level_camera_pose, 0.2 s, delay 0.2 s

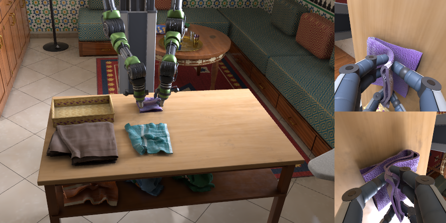R -91 989 1710, 5 82 57, -13 -56 82, 0, tips 0 -9 146, 12 7 148, -12 7 149. L -1 984 1730, -26 82 52, 19 57 -80, 3, tips 0 9 144, 12 -11 145, -12 -11 145. Base. Camera 1036, 3 52 85, 100 -5 0
R477747678505582557487444582000t500500500i500500500m500500500 L500746682474582552519557420003t500500500i500500500m500500500 B500500500

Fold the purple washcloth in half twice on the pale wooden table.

R478747676505582557488444582000t500509497i500492496m500491496 L500746682474582552519557420000t500499499i500502499m500501500
